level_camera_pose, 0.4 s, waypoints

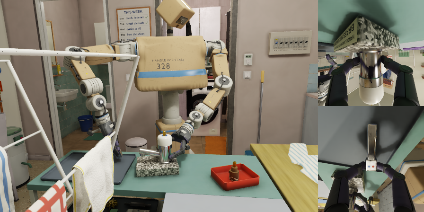R -199 397 919, 31 95 2, -6 0 100, 21, tips 0 -19 145, 0 19 146. L 16 387 847, -61 42 -67, 74 0 -67, 44, tips 0 29 145, 0 -31 146. Base. Camera 448, -1 21 98, 100 3 0
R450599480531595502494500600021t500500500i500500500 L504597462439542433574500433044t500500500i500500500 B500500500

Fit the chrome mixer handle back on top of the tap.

R454579478529596502495500600006t500531484i500458474 L505598462439543433574500433029t500468486i500546478
